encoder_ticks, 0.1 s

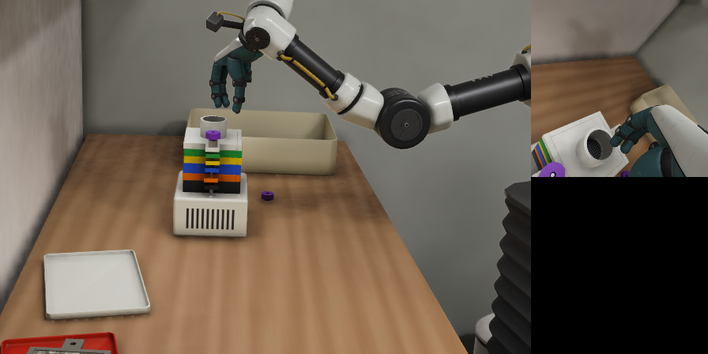R joints 70 4 61 -34 -108 51, 629 -361 249, 0 0 -100, 33 -94 0, 37, tips 15 21 124, 24 73 125, 6 73 126, -10 40 66, -21 39 60. Torso joints 297. Base. Camera 948 1263 623, -23 -93 -30, -97 22 5
2844,2093,2747,1662,821,2631,37,15,21,124,24,73,125,6,73,126,-10,40,66,-21,39,60,297,0,0,2048

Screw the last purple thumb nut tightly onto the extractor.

2766,2165,2905,1765,808,2499,37,15,21,124,24,73,125,6,74,125,-10,40,66,-21,39,60,297,0,0,2048
